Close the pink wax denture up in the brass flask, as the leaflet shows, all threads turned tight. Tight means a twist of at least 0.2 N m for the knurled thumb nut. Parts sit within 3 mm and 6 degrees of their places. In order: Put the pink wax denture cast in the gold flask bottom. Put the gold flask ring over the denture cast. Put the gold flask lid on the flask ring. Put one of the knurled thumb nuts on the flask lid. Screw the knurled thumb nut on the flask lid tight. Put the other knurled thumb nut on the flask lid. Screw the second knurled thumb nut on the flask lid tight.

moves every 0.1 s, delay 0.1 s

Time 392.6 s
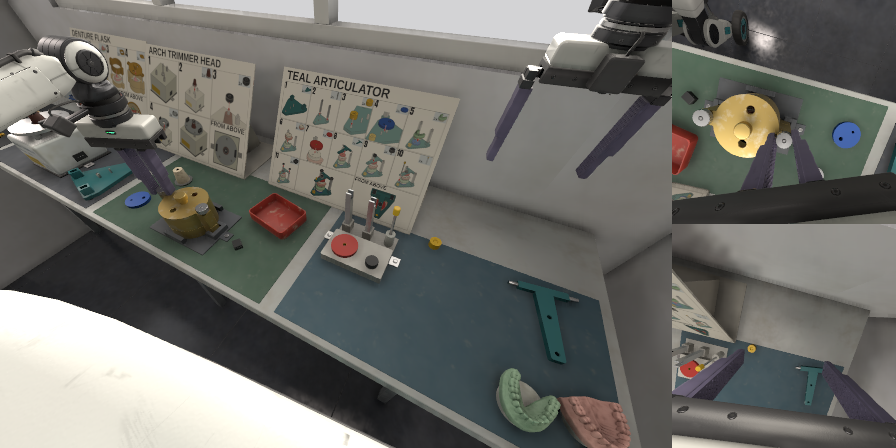C548 R585566342500600500593500464128e594513268 L398601365500600500400500508026e377541293

hold
L500499500
L500489500
L501475499
L511464492
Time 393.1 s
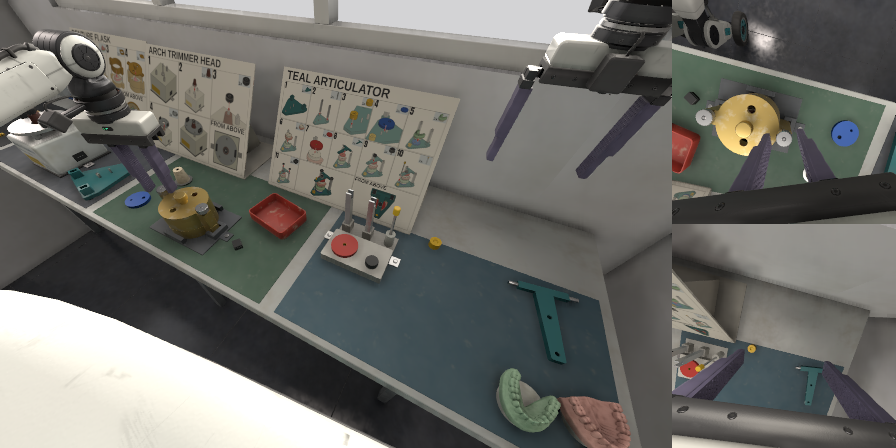C548 R585566342500600500593500464128e594513268 L398597365500600500400500508042e378541293

L523460482
L533464473
L538472468
L536481471
L530488477
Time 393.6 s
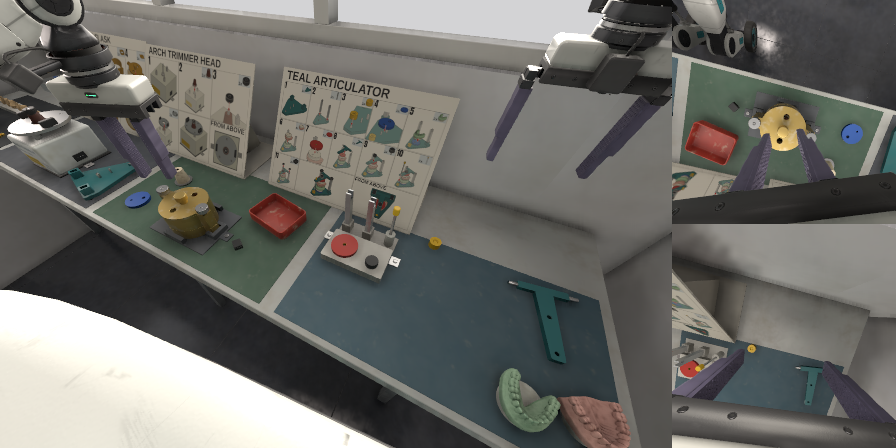C548 R585566342500600500593500464128e593513268 L413579353499600501400499508042e377539292

L518495486
L507499494
hold
hold
hold
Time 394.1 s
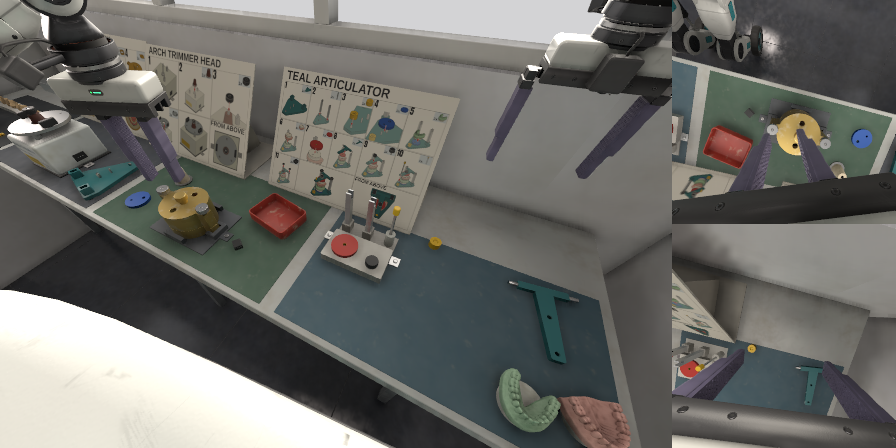C548 R585566342500600500593500464128e594513268 L420577348500600500400500508042e377538293

hold
hold
hold
hold
hold
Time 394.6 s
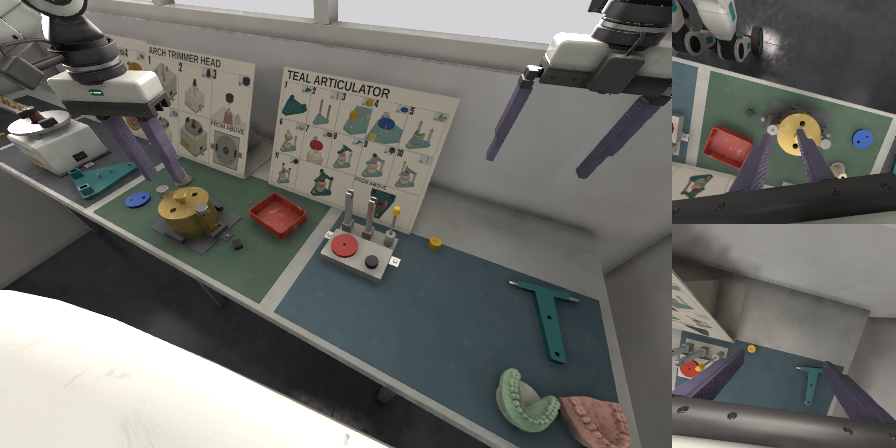C548 R585566342500600500593500464128e594513268 L420577348500600500400500508042e377538293

hold
hold
